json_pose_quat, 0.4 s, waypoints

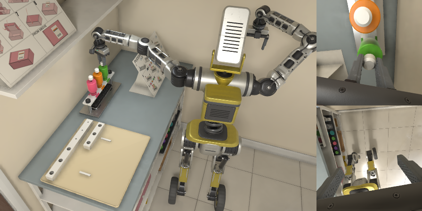R 366 -170 416, 0 0 -100, 0 -100 0, 110. L 269 735 242, 0 0 -100, 47 88 0, 25. Base. Camera -1074 164 1250, 71 11 -70, 17 -99 2
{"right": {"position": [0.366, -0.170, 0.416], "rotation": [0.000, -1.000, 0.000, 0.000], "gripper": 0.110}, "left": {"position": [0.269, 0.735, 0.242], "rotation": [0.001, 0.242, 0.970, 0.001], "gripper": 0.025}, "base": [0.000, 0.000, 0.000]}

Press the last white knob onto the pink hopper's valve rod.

{"left": {"position": [0.269, 0.735, 0.251], "rotation": [0.000, 0.242, 0.970, 0.001], "gripper": 0.000}}
